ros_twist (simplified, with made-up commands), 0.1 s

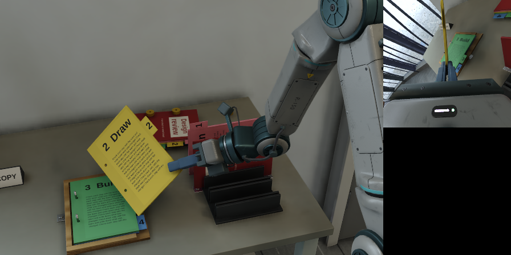R 430 -318 169, 90 -5 -44, -34 -71 -62, 4. Base. Camera 319 469 848, 7 -81 -59, -100 -7 -2

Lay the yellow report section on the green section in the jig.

twist: {linear: {x: 0.194, y: 0.070, z: -0.142}, angular: {x: 1.05, y: -0.60, z: -0.60}}
gripper: {position: 0.000}
cmd_vel: {linear: {x: 0.000, y: 0.000}, angular: {z: 0.00}}
